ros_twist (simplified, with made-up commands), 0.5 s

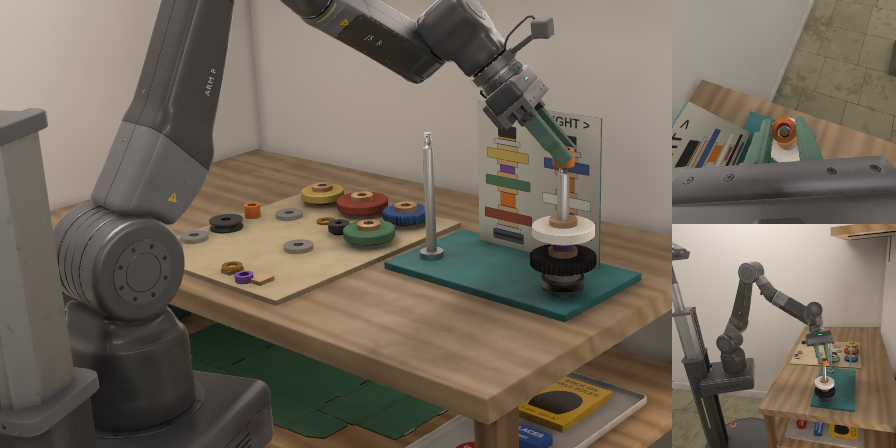R 509 -414 215, 3 -64 -77, -100 -4 0, 26. Base. Camera -926 -705 617, 87 38 -32, 38 -92 -6

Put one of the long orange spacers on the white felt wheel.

twist: {linear: {x: 0.000, y: -0.001, z: -0.070}, angular: {x: 0.00, y: 0.00, z: 0.00}}
gripper: {position: 0.017}
cmd_vel: {linear: {x: 0.000, y: 0.000}, angular: {z: 0.000}}
